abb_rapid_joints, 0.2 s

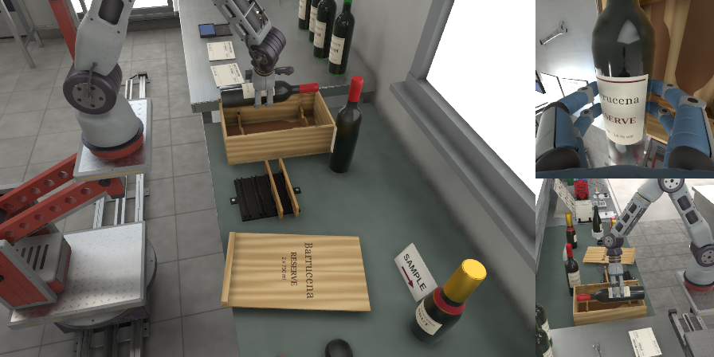R joints 5 25 121 44 45 51, 725 83 160, 1 49 -87, -1 -87 -49, 65, tips 18 -40 146, 18 41 146, -18 41 146, -18 -40 146. Torso joints 443. Base. Camera 537 -917 835, 14 67 -73, 98 -20 1
MoveAbsJ [5.1,25.0,121.4,44.0,45.1,51.0], vmax, fine, tool0;
g_MoveTo 64.9;
Set_thumb [17.9,-39.9,146.1];
Set_index [18.4,41.0,146.3];
Set_middle [-18.4,41.0,146.3];
Set_ring [-18.4,-39.9,146.3];
Set_torso [443.4];
Set_base [0.0,0.0,0.0];

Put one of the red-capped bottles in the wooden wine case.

MoveAbsJ [5.1,26.6,120.2,43.3,45.0,51.5], vmax, fine, tool0;
g_MoveTo 50.1;
Set_thumb [18.2,-1.9,133.7];
Set_index [18.4,-13.7,123.5];
Set_middle [-18.4,-13.4,123.5];
Set_ring [-18.4,13.1,123.6];
Set_base [0.0,0.1,0.0];
